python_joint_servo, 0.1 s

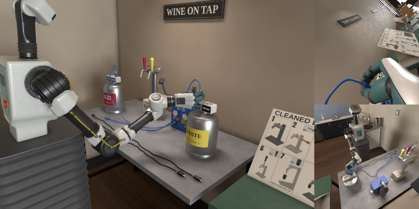R joints 33 2 83 -68 -40 150, 683 -324 1056, 100 -1 4, -1 -100 7, 9, tips 15 35 124, 24 57 126, 7 62 126, -10 43 56, -22 41 51. Torso joints 282. Base. Camera -208 -992 1363, 64 70 -32, 74 -67 1
arm.servo_j([0.582, 0.038, 1.440, -1.194, -0.692, 2.619])
arm.gripper.move(0.009)
arm.move_thumb(0.015, 0.035, 0.124)
arm.move_index(0.024, 0.057, 0.126)
arm.move_middle(0.007, 0.062, 0.126)
arm.move_ring(-0.010, 0.043, 0.056)
arm.move_little(-0.022, 0.041, 0.051)
torso.move(0.282)
base.move(0.000, 0.000, 0.000)

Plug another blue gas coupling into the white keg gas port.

arm.servo_j([0.575, 0.040, 1.433, -1.202, -0.688, 2.623])
arm.gripper.move(0.000)
arm.move_thumb(0.018, 0.061, 0.113)
arm.move_index(0.022, 0.044, 0.120)
arm.move_middle(0.005, 0.046, 0.119)
arm.move_ring(-0.010, 0.044, 0.055)
arm.move_little(-0.021, 0.041, 0.051)
base.move(0.000, 0.000, -0.001)
